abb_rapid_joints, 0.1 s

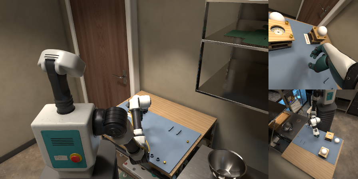R joints 14 15 113 19 -89 -1, 487 -281 134, 0 0 -100, 99 14 0, 22, tips 15 29 124, 24 65 126, 6 66 126, -10 41 66, -22 39 60. Torso joints 443. Base. Camera -640 -304 983, 87 5 -48, 3 -100 -5
MoveAbsJ [14.3,15.5,113.2,18.8,-89.4,-0.7], vmax, fine, tool0;
g_MoveTo 21.6;
Set_thumb [15.2,28.6,124.4];
Set_index [23.5,64.8,125.5];
Set_middle [6.0,65.7,125.6];
Set_ring [-10.2,40.7,65.7];
Set_little [-21.7,39.3,59.8];
Set_torso [442.6];
Set_base [0.0,0.0,0.0];

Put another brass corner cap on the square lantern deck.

MoveAbsJ [9.5,20.3,114.9,12.8,-87.0,14.9], vmax, fine, tool0;
Set_thumb [15.1,28.5,124.5];
Set_index [24.4,64.5,125.5];
Set_middle [5.9,65.2,125.4];
Set_ring [-10.2,40.8,65.8];
Set_little [-21.4,39.3,59.8];
Set_base [-0.2,0.0,0.0];
